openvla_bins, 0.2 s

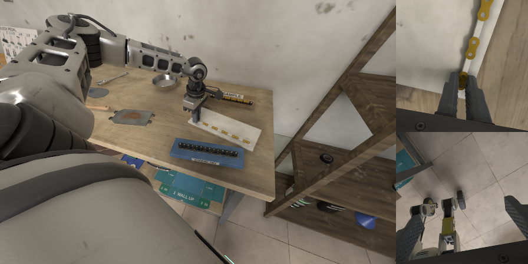R 426 125 147, 0 67 74, 78 46 -42, 110. L -7 -57 596, 0 67 74, -50 64 -58, 11. Base. Head 39 48. Camera 429, 0 -67 -74

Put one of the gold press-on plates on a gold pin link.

128 128 128 128 128 128 255 128 126 126 128 128 128 0 128 128 128 128 128
